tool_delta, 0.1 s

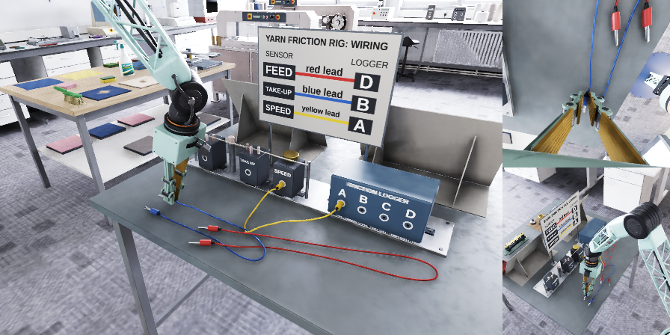R -247 531 803, -26 95 14, -46 0 -89, 13. Camera 582, -1 48 87, 100 2 0

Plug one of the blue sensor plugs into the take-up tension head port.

R500496481504500514487
